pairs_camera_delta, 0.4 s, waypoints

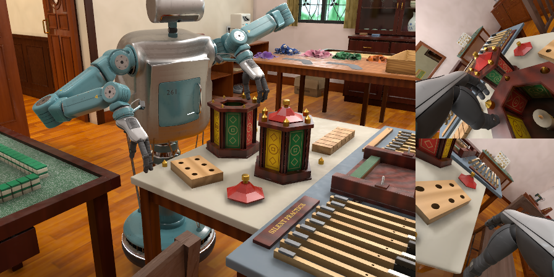R -209 69 1200, 0 94 35, 58 28 -76, 96, tips 15 -12 123, 21 106 124, 4 106 125. L 171 -145 1394, 11 93 35, -58 -23 78, 47, tips 16 -12 124, 24 -74 125, 7 -73 125. Base. Camera 544, -1 -94 -34

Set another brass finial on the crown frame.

R: position x=+0 y=+0 z=+0 | L: position x=+3 y=-42 z=+13 rotation rx=-0.1 ry=+10.3 rz=+4.4 grip=-4 thumb thumb_x=-1 thumb_y=-6 thumb_z=+0 index index_x=+0 index_y=-2 index_z=+0 middle middle_x=+0 middle_y=-1 middle_z=+0
